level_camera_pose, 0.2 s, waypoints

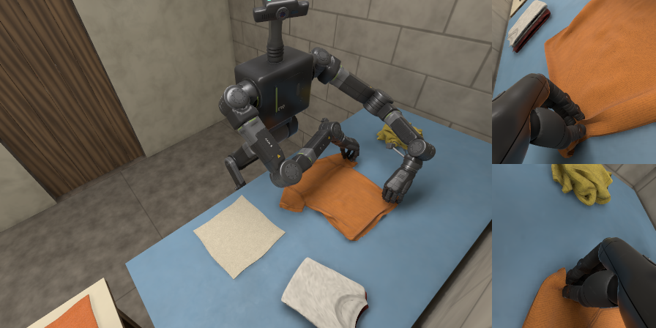R 399 894 947, 4 100 1, 99 -5 16, 0, tips 15 39 126, 22 53 126, 3 53 127, -13 54 121, -28 50 110. L 492 895 690, -3 100 -3, 77 4 64, 1, tips 15 -36 125, 21 -53 126, 4 -52 126, -12 -49 122, -28 -50 110. Base. Camera 1712, -6 69 72, 100 9 0
R600724487504600501599495516000t500500500i500500500m500500500r500500500l500500500 L623724423497600497577504564001t500500500i500500500m500500500r500500500l500500500 B500500500

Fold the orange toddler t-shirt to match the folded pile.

R599724487504600501599496516000t501508497i499493498m500496499r500494500l500499500 L623724423497600498577504564000t500495498i500505499m500505499r500501500l500501500
